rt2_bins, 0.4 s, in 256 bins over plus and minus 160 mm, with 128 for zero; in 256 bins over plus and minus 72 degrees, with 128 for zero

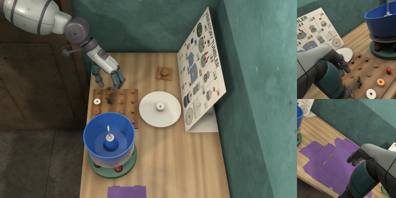R 563 -148 207, 0 -1 -100, 100 0 0, 119, tips 21 -14 152, 30 130 154, 6 130 154. L 687 483 90, 1 -20 -98, -90 43 -10, 38, tips 22 -29 153, 33 -87 155, 9 -87 154. Base. Camera 756 -258 1098, 7 55 -83, 100 -8 3

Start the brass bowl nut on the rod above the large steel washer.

0 128 128 128 128 128 128 0 128 128 128 128 128 128 128 128 128 127 146 103 126 129 133 173 128 127 128 128 128 128 128 128 128 128 128 128
